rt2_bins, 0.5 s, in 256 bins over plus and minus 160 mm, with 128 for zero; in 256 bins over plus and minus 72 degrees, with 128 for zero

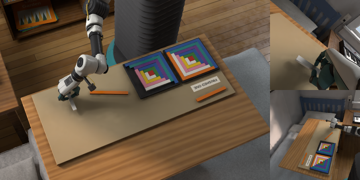R 369 -731 41, 0 0 -100, -15 -99 0, 4, tips 18 32 107, 18 59 108, 7 44 63, -10 41 57, -21 41 51. Base. Camera 1207 -1008 1563, -40 31 -86, 55 83 4

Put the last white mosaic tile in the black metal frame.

0 149 215 138 128 128 128 255 128 128 128 128 128 128 128 128 128 128 129 127 128 129 128 128 128 128
